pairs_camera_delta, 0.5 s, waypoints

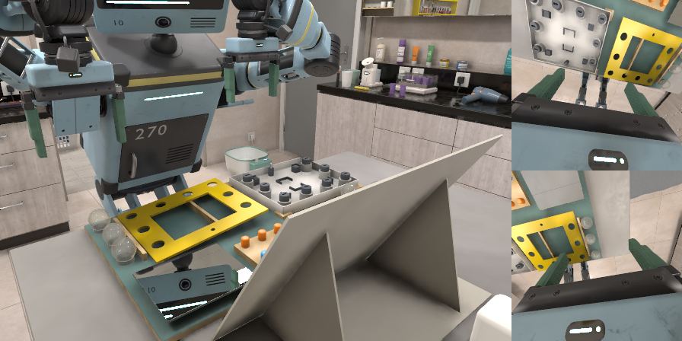R -275 -46 606, 0 93 37, -79 23 -57, 110. L -7 -174 864, 0 93 37, -79 23 -58, 110. Base. Camera 420, 0 -93 -37

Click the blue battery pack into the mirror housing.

R: position x=+0 y=-1 z=+1 rotation rx=-0.1 ry=+0.0 rz=+0.0 | L: position x=+0 y=-1 z=+1 rotation rx=-0.1 ry=+0.0 rz=+0.0 | base forward=+32 left=-26 turn_left=-4.1
